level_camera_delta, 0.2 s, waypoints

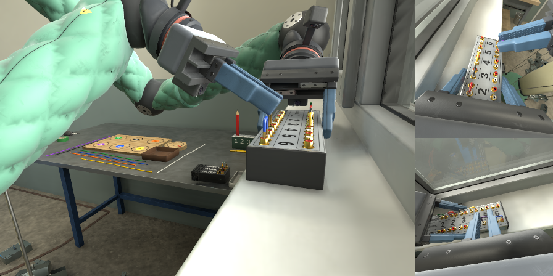R 69 36 282, 77 54 -33, -39 0 -92, 16. L 118 81 337, -30 64 -71, -92 0 39, 75. Camera 367, -1 27 96, 100 4 0

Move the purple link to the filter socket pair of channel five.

R501503500500500500484 L499505499500500500490
